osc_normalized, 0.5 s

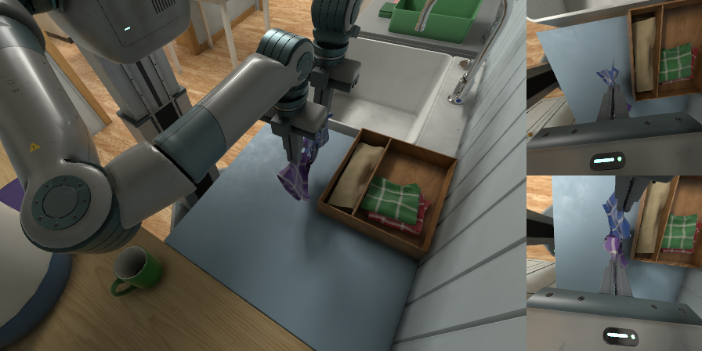R 520 -7 190, -1 9 -100, 100 7 0, 4. L 511 120 192, 0 -9 -100, 100 7 0, 3. Base. Camera 747 -334 669, -43 41 -81, 78 61 -11

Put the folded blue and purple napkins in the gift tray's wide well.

[0.017, 0.398, -0.250, 0.004, -0.023, 0.000, 0.90, 0.017, 0.401, -0.248, 0.004, -0.026, -0.013, 1.00, 0.000, 0.000, 0.000]
